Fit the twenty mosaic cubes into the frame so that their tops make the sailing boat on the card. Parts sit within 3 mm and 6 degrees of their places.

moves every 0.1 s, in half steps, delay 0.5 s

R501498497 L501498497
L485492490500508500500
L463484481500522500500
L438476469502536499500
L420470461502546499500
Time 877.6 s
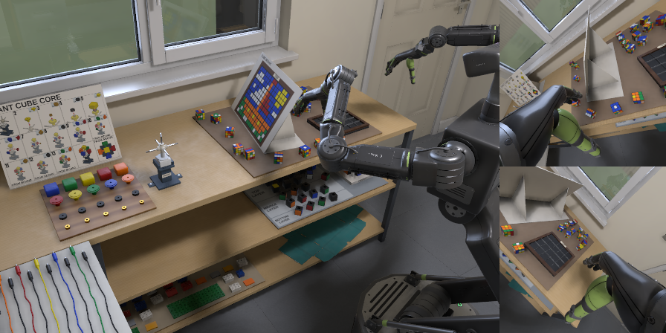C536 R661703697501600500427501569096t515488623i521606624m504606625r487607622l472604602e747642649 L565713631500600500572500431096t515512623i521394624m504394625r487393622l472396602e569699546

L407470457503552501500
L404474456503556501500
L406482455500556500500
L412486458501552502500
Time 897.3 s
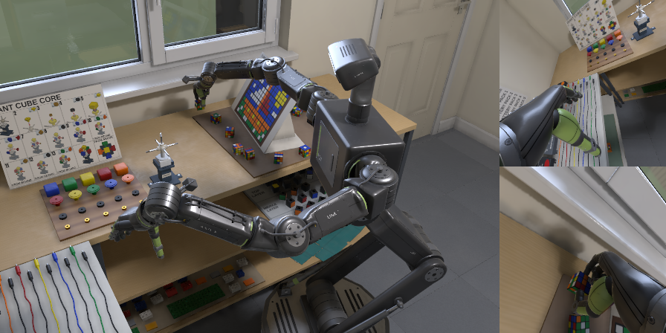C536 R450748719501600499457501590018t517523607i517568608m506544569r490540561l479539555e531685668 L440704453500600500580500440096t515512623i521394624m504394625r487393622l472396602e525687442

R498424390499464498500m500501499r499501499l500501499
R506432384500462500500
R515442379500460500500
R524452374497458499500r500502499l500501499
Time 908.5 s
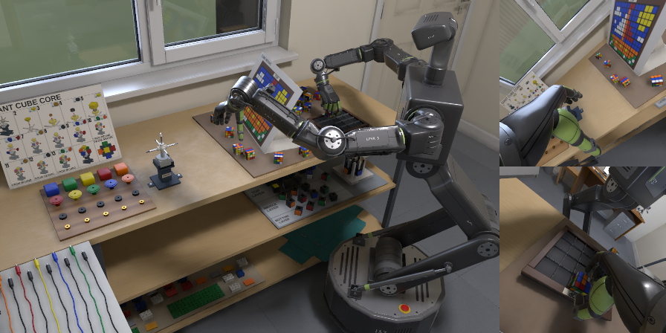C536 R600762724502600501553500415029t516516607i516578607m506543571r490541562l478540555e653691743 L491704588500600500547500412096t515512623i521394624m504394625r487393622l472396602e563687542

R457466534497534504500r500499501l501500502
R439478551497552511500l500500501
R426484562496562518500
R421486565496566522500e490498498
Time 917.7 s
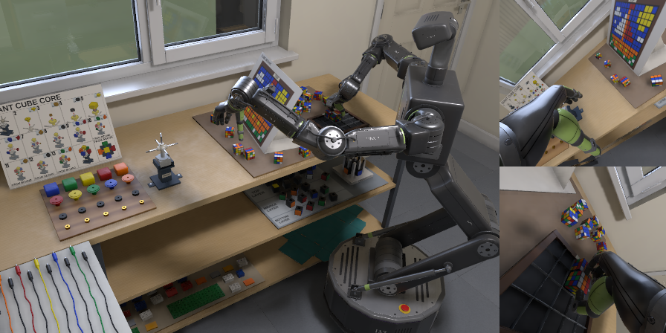C536 R606759717529594517447501585019t517523607i517568607m506545563r490543556l478542551e652687743 L491704588500600500547500412096t515512623i521394624m504394625r487393622l472396602e563687542

Rt500497500i500502500
Rt499496499i499505500
R501490502t497493501i499509501m500499503r500498502l500499502
R499470507t499494500i499511501m500500506r500499504l501498503
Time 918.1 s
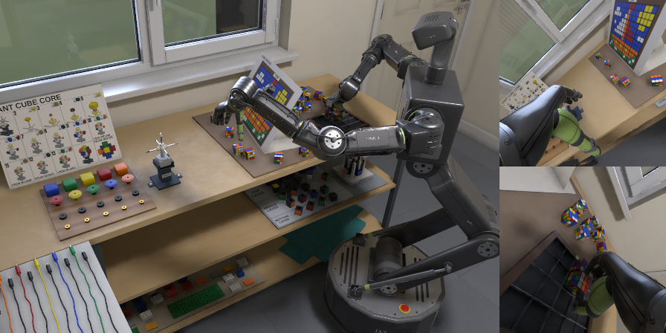C536 R606759717529594518447500585019t517523607i517568608m506545563r490543556l478542551e652687743 L491704588500600500547500412096t515512623i521394624m504394625r487393622l472396602e563687542

R490460528498498501500t500498500i499506501m500500506r500497504l501498505
R477464555497494504500i500501500m500500506r500499505
R468474576496490509500i500498500m500499505r500500504
R463480588491490514500m500499504r500500504l500500502
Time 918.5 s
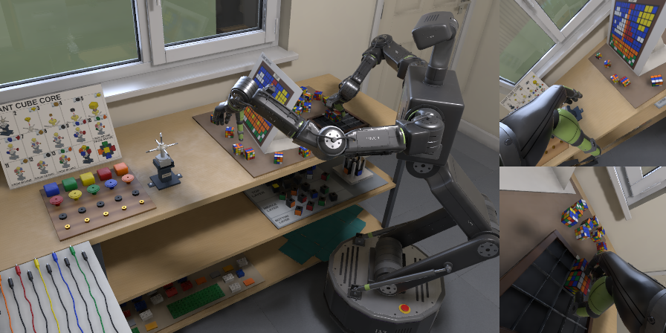C536 R606760717529594518447500585024t517519607i517571606m506545563r490543556l478542551e651688743 L491704588500600500547500412096t515512623i521394624m504394625r487393622l472396602e563687542

R462484595491490516500r500500502
R460488596489490517500r500500502l500500502
R460492596489490517500
R460494596489488517500
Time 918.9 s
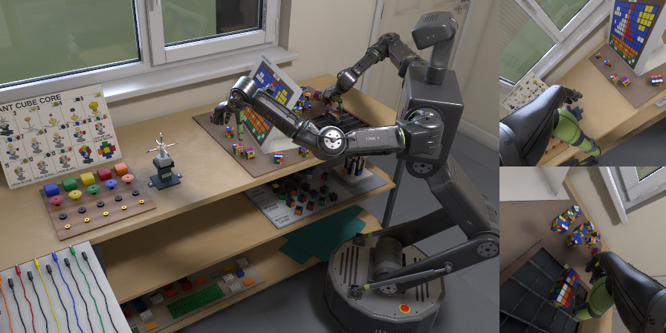C536 R602753726527595517444501583031t516516607i516579608m506544571r490540562l479539556e659686744 L491704588500600500547500412096t515512623i521394624m504394625r487393622l472396602e563687542

R459498594489488517500r500500501l500500501
R459502594489490517500
R458506592491490514500
R458510592494490510500
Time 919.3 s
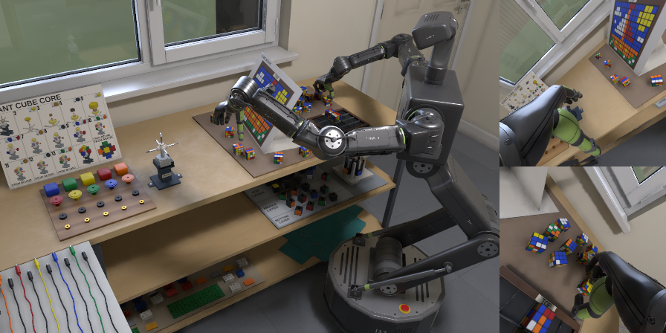C536 R593750746515598510438502579030t516516607i516577608m506544574r490540565l478539558e672686744 L491704588500600500547500412096t515512623i521394624m504394625r487393622l472396602e563687542

R460514582498490505500
R466520568501492502500
R477524546501496502500
R489530522501498502500
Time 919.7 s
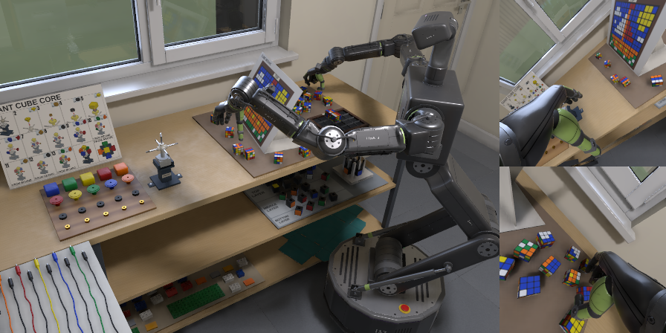C536 R583751767503600502432501573030t516516607i516577608m506544574r490541566l478539559e675687744 L491704589500600500547500412096t515512623i521394624m504394625r487393622l472396602e563687542

R496524505
R499510498
R501500497
hold
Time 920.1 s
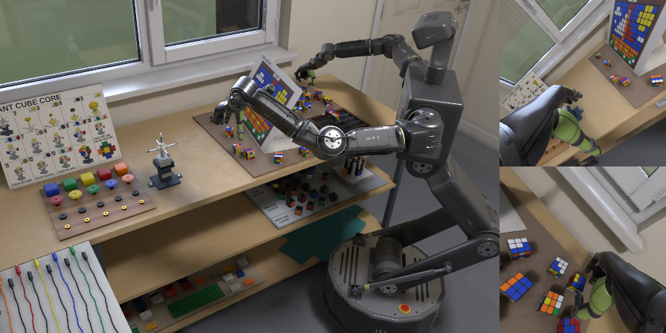C536 R575755785501600500427501568030t516516607i516577608m506544574r490541566l478539560e664687744 L491704589500600500547500412096t515512623i521394624m504394625r487393622l472396602e563687542

hold
hold
hold
R500496496
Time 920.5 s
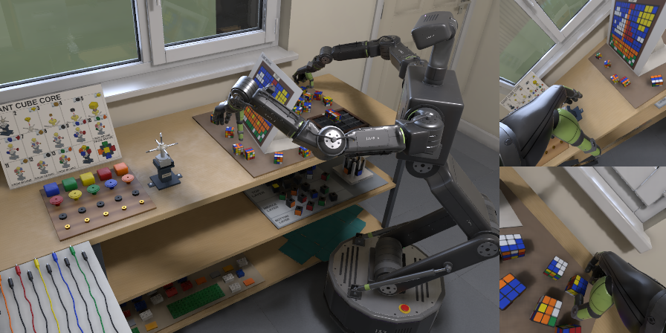C536 R574760787500600500427500568030t516516607i516577608m506544574r490541566l478539560e660688744 L491704588500600500547500412096t515512623i521394624m504394625r487393622l472396602e563687542

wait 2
R502498499
R504506503499500498500
R505518504
R504522503499502498500
R504520500
R504510498
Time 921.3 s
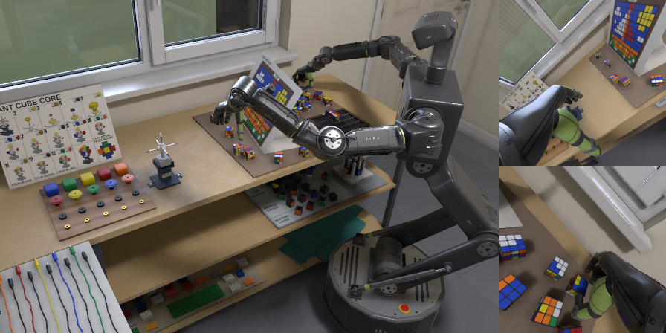C536 R574760786500600500427500568030t516516607i516577608m506544574r490541566l478539560e660688744 L491704588500600500547500412096t515512623i521394624m504394625r487393622l472396602e563687542

hold
hold
hold
Rt501512499i501488500
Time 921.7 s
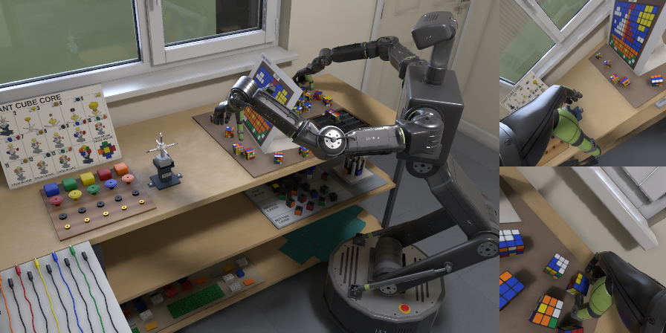C536 R574763787501600499427502568030t516516607i516577608m506544574r490541566l478539560e659690744 L491704589500600500547500412096t515512623i521394624m504394625r487393622l472396602e563687542

hold
Rt501511500i501493500
Rt500499500i500499499
Rt500500498i501495497m500500498r500500498l501500498
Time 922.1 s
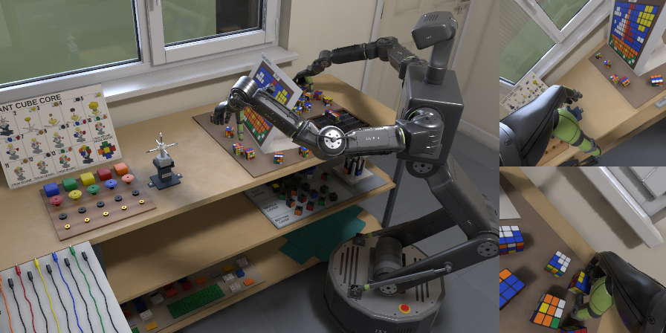C536 R574765787501600499427502569030t516516607i516577608m506544574r490541566l478539560e658690744 L491704588500600500547500412096t515512623i521394624m504394625r487393622l472396602e563687542

Rt500504497i502490495m500500497r500500497
R501480497t500507497m500500497r500500497l501500497
R501450497t501509498i502489497m500500497r500500497
R503426496500498500500t500510497m500500497r500500497l501500498
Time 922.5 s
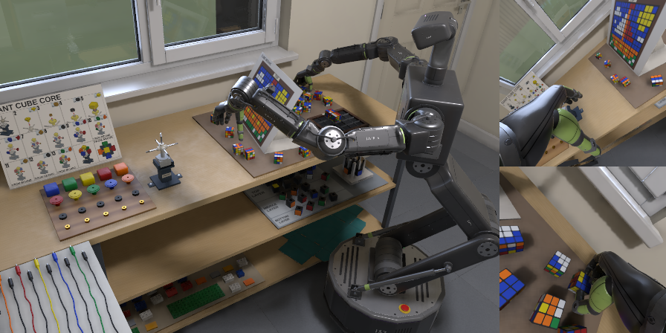C536 R574765787501600499427502569018t517524607i517570609m506544574r490541566l478539560e658690744 L491704588500600500547500412096t515512623i521394624m504394625r487393622l472396602e563687542

R503416494500492500500m500500497r500500497l501500498
R511432483500478500500m500500497r500500497l500500498
R519462467500458500500
R525480457500442500500i501489495m500500497r500501497l500500498
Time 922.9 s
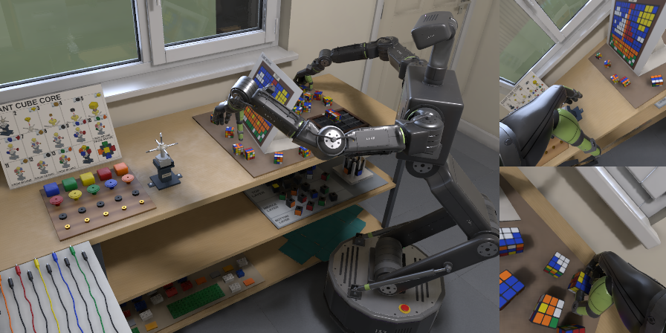C536 R574762787502600499427502569019t517523606i517568607m506544571r490540563l479539557e659690744 L491704589500600500547500412096t515512623i521394624m504394625r487393622l472396602e563687542

R527488452500434500500
R530490450501432502500
R530490450498432501500m500501498r499501498l500501499
R530492450498432501500
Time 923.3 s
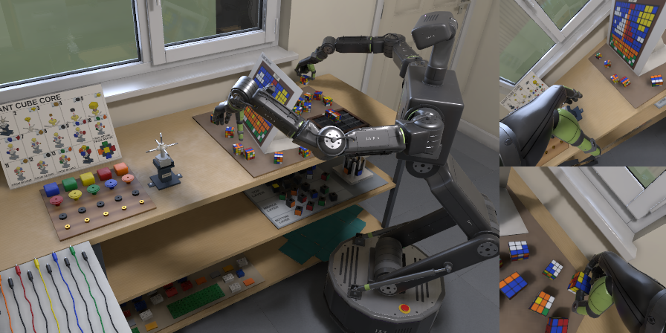C536 R576748785502600499419502559018t517523607i518568608m506544567r490540560l479539554e664687744 L491704588500600500547500412096t515512623i521394624m504394625r487393622l472396602e563687542

R527494449500430500500
R529494448500430500500r500502499l500501499
R529494448498432501500
R530496450497432499500
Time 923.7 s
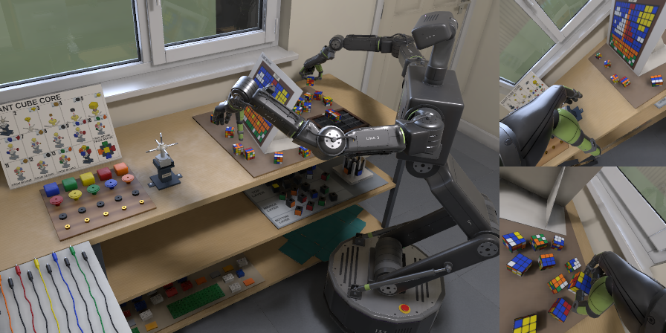C536 R582746775501600501401501514018t517523607i517568608m506544564r490541557l479539552e673687744 L491704588500600500547500412096t515512623i521394624m504394625r487393622l472396602e563687542

R530500450499432498500
R528500451499432498500
R528500451499432498500e477496503
R529502448499430498500e476494501
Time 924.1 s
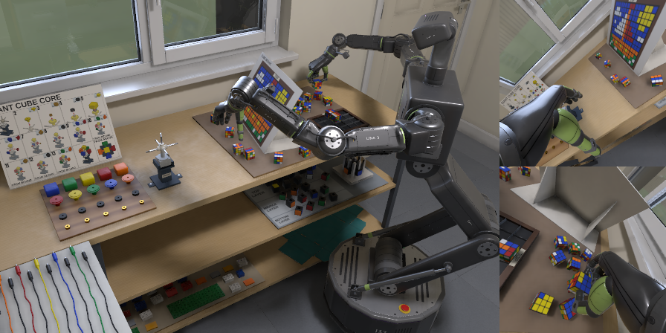C536 R588744764500600501408501462019t517523607i517568608m506545563r490543556l478541551e676687744 L491704588500600500547500412096t515512623i521394624m504394625r487393622l472396602e563687542

R529504448499432498500e476496501 Le499498498
R529504448499432498500
R528504451499432498500
R528504451499432498500
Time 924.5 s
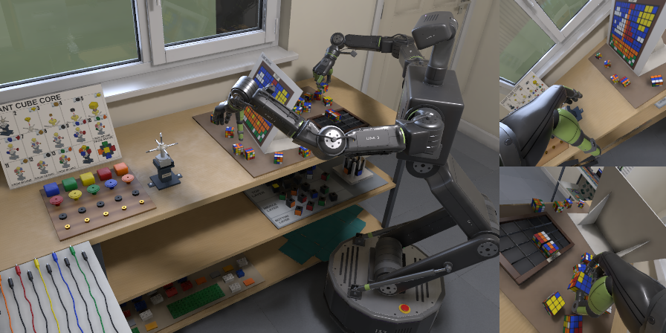C536 R594744754500600501438500421019t517523607i517568608m506545563r490543556l478541551e674688744 L491704589500600500547500412096t515512623i521394624m504394625r487393622l472396602e563687542

R528506451500432500500
R529506453500436500500
R527508456501440497500
R520510465501454497500
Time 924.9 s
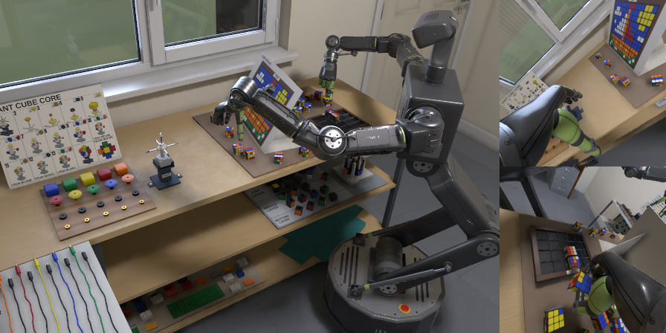C536 R600745743499600500486500401019t517523607i517568608m506545563r490543556l478541551e670687744 L491704588500600500547500412096t515512623i521394624m504394625r487393622l472396602e563687542

R511516478500474500500e487496500 Le498500501
R506514490500488500500
hold
hold
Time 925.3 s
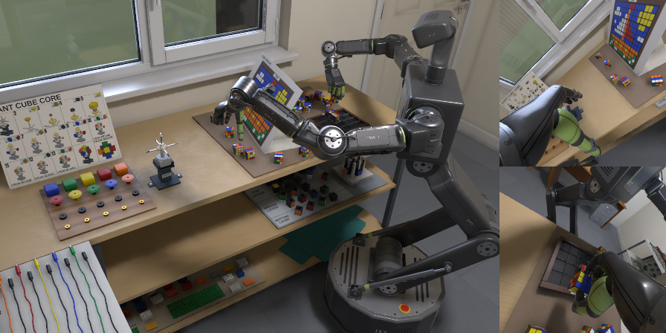C536 R606747733499600500536500407019t517523607i517568608m506545563r490543556l478541551e666688744 L491704588500600500547500412096t515512623i521394624m504394625r487393622l472396602e563687542

R502498499
hold
hold
R501504497501502497500
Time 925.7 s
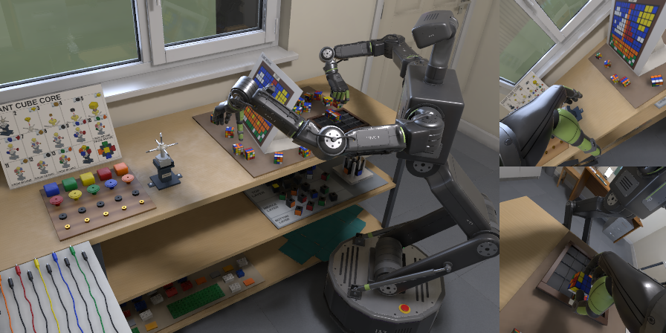C536 R608750729500600500553500415019t517523607i517568608m506545563r490543556l478541551e664687744 L491704588500600500547500412096t515512623i521394624m504394625r487393622l472396602e563687542

R499514498503502496500
R499522498
R502524499
R504526498
R501526497
R501522497
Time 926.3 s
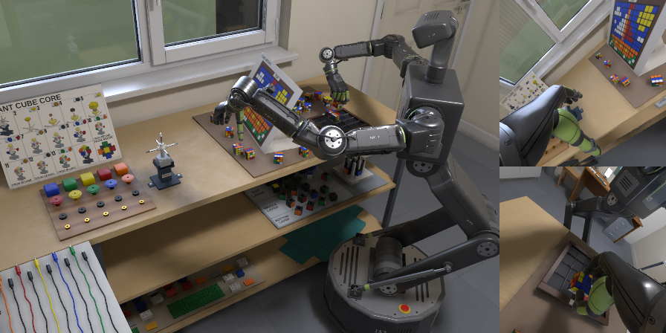C536 R609751729501600500553500415019t517523607i517568608m506545563r490543556l478541551e664688744 L491704588500600500547500412096t515512623i521394624m504394625r487393622l472396602e563687542

R501516497
R502510499
R502506499
hold
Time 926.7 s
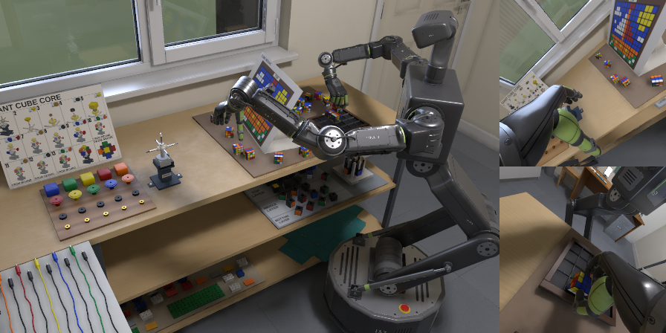C536 R608757729501600501552500415019t517523607i517568608m506545563r490543556l478541551e662689744 L491704588500600500547500412096t515512623i521394624m504394625r487393622l472396602e563687542

hold
hold
Rt500505499i501494498
Rt499500500i500499500
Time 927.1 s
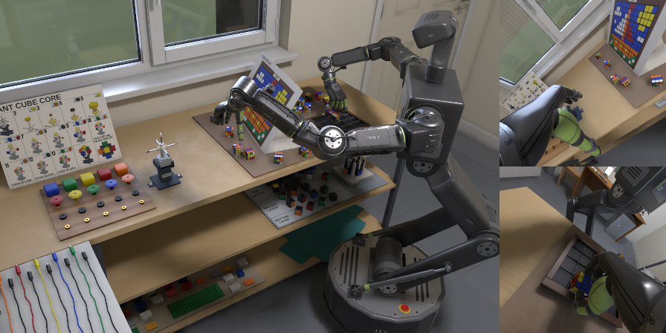C536 R608761729502600501553500415019t517523607i517568608m506545563r490543556l478541551e661690744 L491704588500600500547500412096t515512623i521394624m504394625r487393622l472396602e563687542

Rt500498500i500502500
Rt500495501i500504500
Rt499492501i499509499m500499503r500499502l500499501
Rt499494500m500500506r500496504l501498505
Rt499498499i499504499m500500506r500499505l500499504
Rt500501499m500500506r500499503l501499503
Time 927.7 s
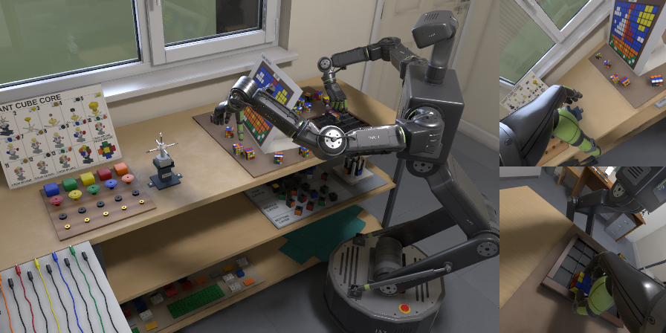C536 R608762729501600501552500415019t517523607i517569609m506545563r490543556l478541551e661690744 L491704588500600500547500412096t515512623i521394624m504394625r487393622l472396602e563687542

Rm500499505r500501504l500500502
Rm500499504
R502484499m500500502r500501503l500500502
R500460500r500500502
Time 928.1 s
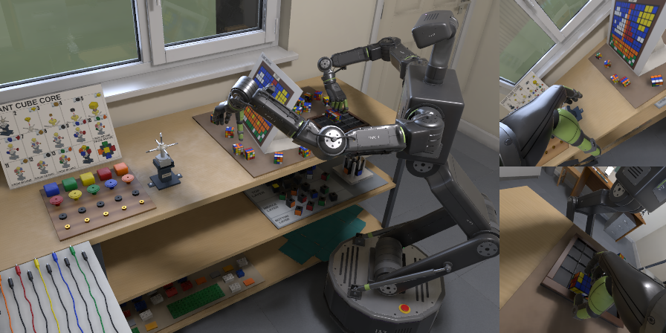C536 R608762729501600501552500415030t516515608i516577608m506544566r490542558l478540553e661690744 L491704588500600500547500412096t515512623i521394624m504394625r487393622l472396602e563687542

R490452510500510500500l501500502
R471460527499522503500r500499501
R451470549496538509500r500499501l501500502
R433480570493554517500l500500501
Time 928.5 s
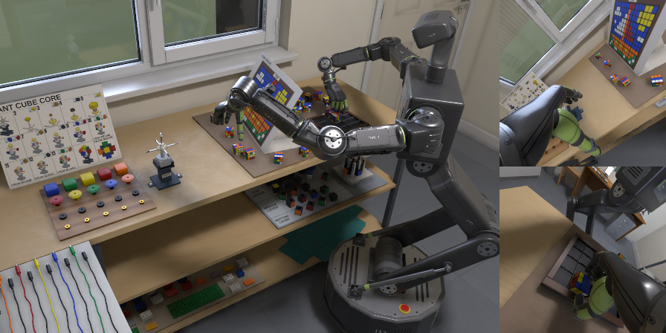C536 R608762729501600501552500415029t516516607i516578608m506543573r490541563l478539556e661690744 L491704588500600500547500412096t515512623i521394624m504394625r487393622l472396602e563687542

R425486581495560525500e479498500
R423490581497562529500e481500499
R423494581502564529500e481506499
R421500581504566529500e481508499
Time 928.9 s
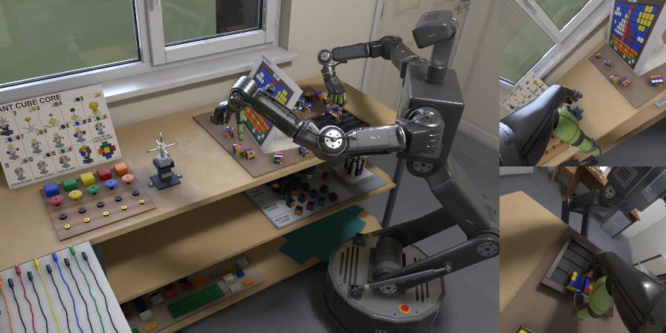C536 R605754733501600501545500411030t516516607i516578607m506544574r490541565l479539559e661689744 L491704588500600500547500412096t515512623i521394624m504394625r487393622l472396602e563687542

R418504580507566526500
R418510580507564517500
R427514571505556509500
R440518554505546504500
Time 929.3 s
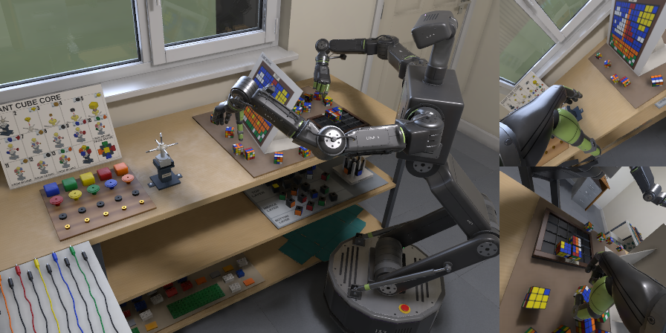C536 R588750749484599499503500400030t516516607i516578607m506544574r490541566l478539560e657689744 L491704589500600500547500412096t515512623i521394624m504394625r487393622l472396602e563687542

R461524534504530503500
R483528516503514501500
R496524505
R500510500503502501500
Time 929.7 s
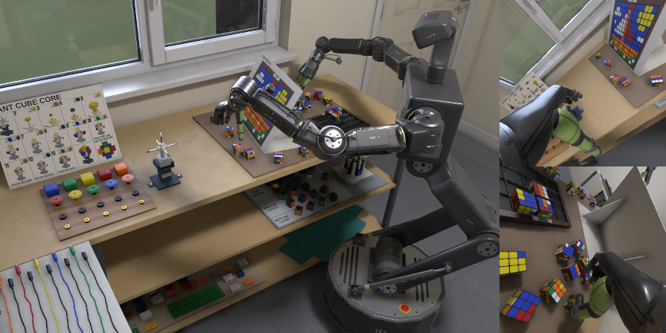C536 R570752768471595514455499411030t516516607i516578607m506544574r490541566l478539560e650691742 L491704589500600500547500412096t515512623i521394624m504394625r487393622l472396602e563687542

hold
hold
hold
R501512497
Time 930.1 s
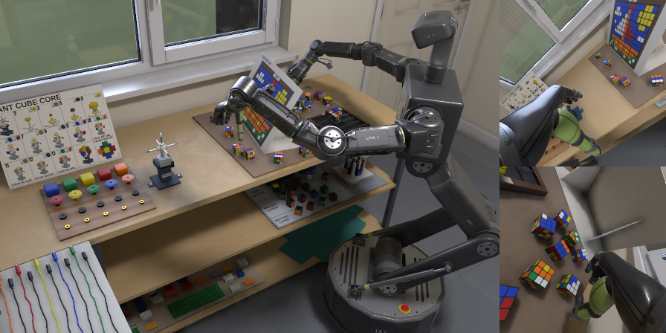C536 R561757777474594522435500424030t516516607i516578607m506544574r490541566l478539560e640695739 L491704588500600500547500412096t515512623i521394624m504394625r487393622l472396602e563687542

R502526499
R501524497
R503516496
R504506498502500499500
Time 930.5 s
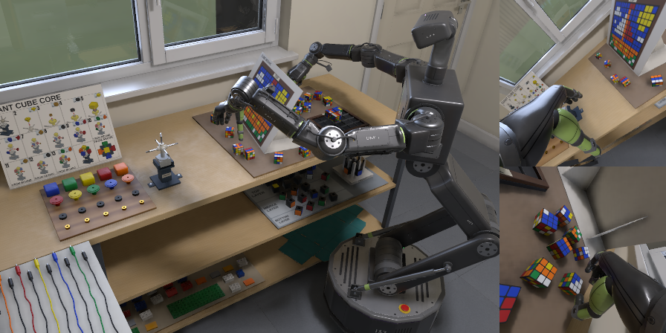C536 R560759778474594523435500424030t516516607i516578607m506544574r490541566l478539560e640696739 L491704588500600500547500412096t515512623i521394624m504394625r487393622l472396602e563687542

hold
hold
Rt501506499i501494500
Rt502513499i502488500
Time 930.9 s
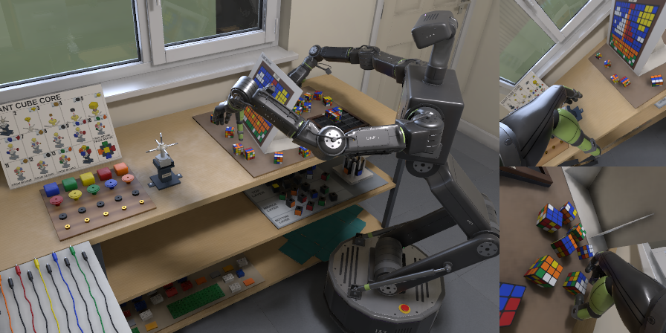C536 R560763778474594523435500424030t516516607i516578607m506544574r490541566l478539560e638699737 L491704589500600500547500412096t515512623i521394624m504394625r487393622l472396602e563687542

Ri502488500
Rt500501499i500499499
Rt500503498i500497497m500500497r500500498l501500498
Rt500507497i501494496r500500497
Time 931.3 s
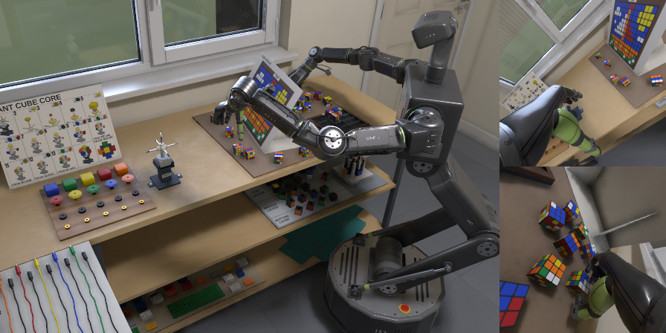C536 R561765778475594523435501424029t516516607i516577608m506544574r490541566l478539560e637699737 L491704588500600500547500412096t515512623i521394624m504394625r487393622l472396602e563687542

R501492497t500508498i501493497m500500497r500500497l501500497
R501464497t501510497i501491497m500500497r500500497
R502432495500502500500m500500497r500500497l501500497
R506418490500506500500m500500497r500500497
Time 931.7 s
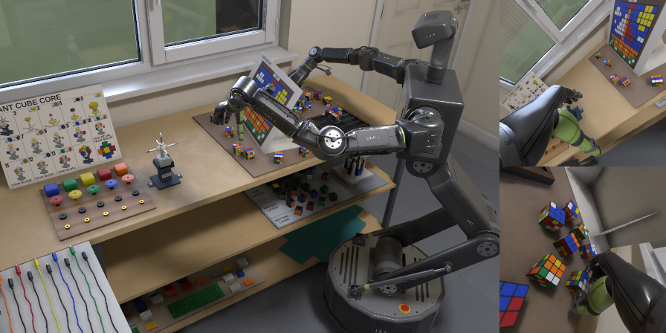C536 R560764778474594523435501424019t517523606i517570608m506544574r490541566l478539559e637699737 L491704588500600500547500412096t515512623i521394624m504394625r487393622l472396602e563687542

R510424485500510500500t501510497i502490497m500500497r500500497l500500498
R517448473500522500500m500500497r500501497l500500498
R521476459500532500500
R525486453500536500500m500500497l500501498
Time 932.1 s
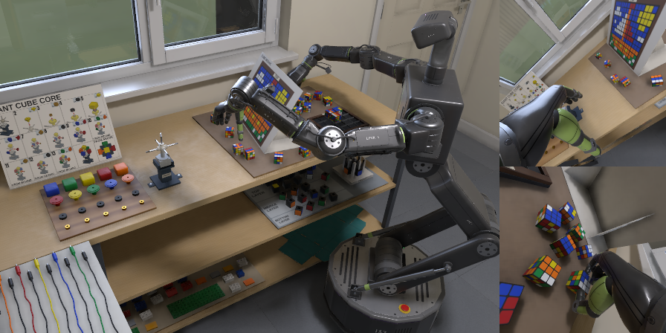C536 R560760778475594523435501424018t517524606i517570607m506544569r490540562l479539556e638698738 L491704589500600500547500412096t515512623i521394624m504394625r487393622l472396602e563687542

R526488447498538501500m500501498r499501498
R530488441498542501500
R531488438498546501500
R531490438498546501500r500502499l500501499
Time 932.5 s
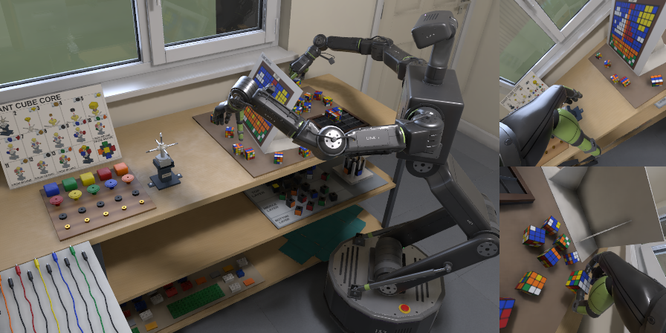C536 R563747774478594527425502434018t517524606i518570607m506544565r490541558l479539553e651690742 L491704588500600500547500412096t515512623i521394624m504394625r487393622l472396602e563687542

R531492438498546501500
R532494440500548500500
R533494435500554500500
R539496425500562500500
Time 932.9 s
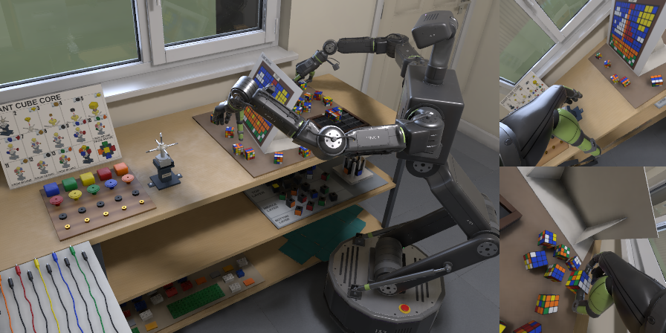C536 R570745763487594532409501459018t517524606i518570607m506545563r490542556l479540552e668687744 L491704588500600500547500412096t515512623i521394624m504394625r487393622l472396602e563687542

R541498419500568500500
R542502417498570501500
R544506416498570501500
R544508416500570500500
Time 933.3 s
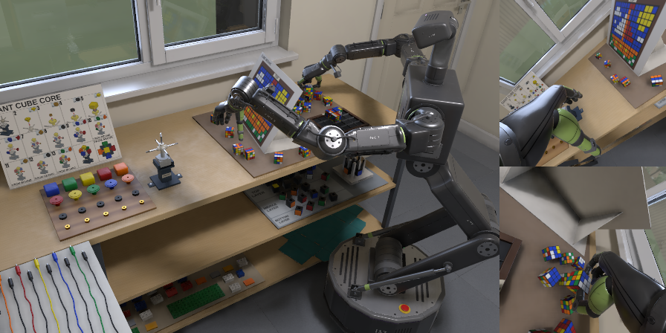C536 R577744749499594534400501494018t517524606i518570607m506545563r490543555l478541551e676687744 L491704588500600500547500412096t515512623i521394624m504394625r487393622l472396602e563687542

R544510420501568497500
R542512426500562496500e392488485
R533516442500546496500e414486482
R519516467501528497500e448498487
